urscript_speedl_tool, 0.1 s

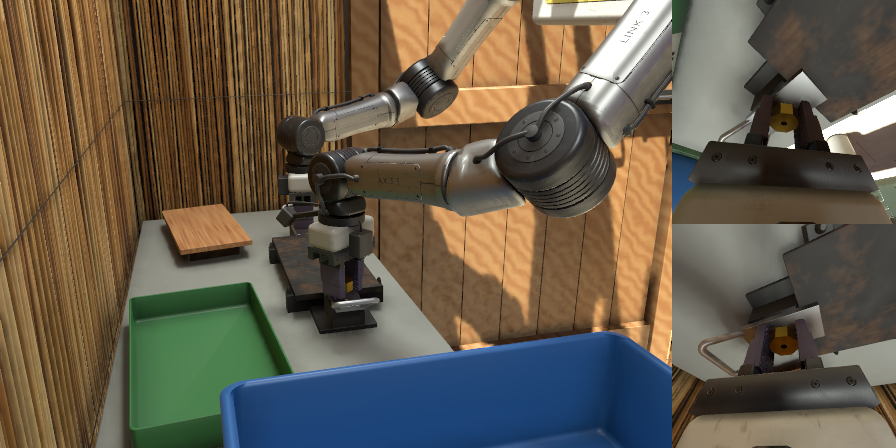R -72 383 1211, 0 100 0, 4 0 -100, 29. L 3 384 884, 0 100 0, 67 0 74, 29. Base. Camera 1265, -1 31 95, 100 2 0

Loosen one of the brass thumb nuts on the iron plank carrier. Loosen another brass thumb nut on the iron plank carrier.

speedl(in_tool([0.000, 0.000, 0.000, 0.00, 0.00, -2.31]), a=5) # right
rq_move(254) # right
speedl(in_tool([0.000, 0.000, 0.000, 0.00, 0.00, -2.26]), a=5) # left
rq_move(254) # left
set_base([0.000, 0.000, 0.00])
